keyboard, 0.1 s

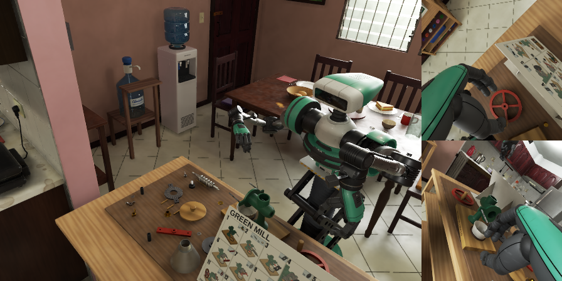R 208 826 1275, 9 87 -48, 18 -49 -85, 23, tips 15 28 124, 23 65 126, 6 66 125, -10 40 66, -22 39 59. L 362 635 617, -33 87 37, -53 -49 69, 46, tips 15 -17 124, 23 -77 125, 6 -77 125, -10 -40 66, -22 -39 60. Base. Camera 1026, 2 52 85, 100 -4 0

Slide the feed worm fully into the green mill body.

R> x1 B -2 -1 -3.3
